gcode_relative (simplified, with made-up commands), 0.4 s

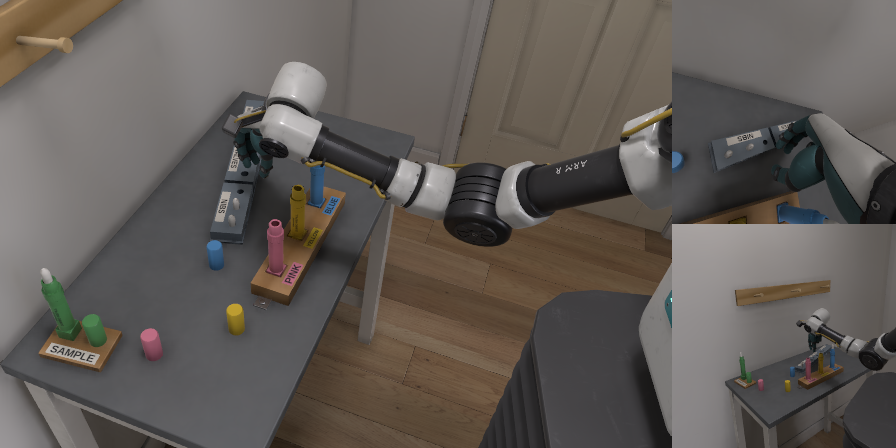R 559 -479 122, -2 1 -100, 69 -73 -2, 24, tips 15 27 124, 24 66 125, 6 67 125, -10 40 66, -21 39 59. Base. Camera 377 353 833, 3 -71 -71, -99 -10 5

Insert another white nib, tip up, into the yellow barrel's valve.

G91 G1 X32.7 Y7.7 Z-32.4 A-0.2 B-0.6 C1.1 S24.2
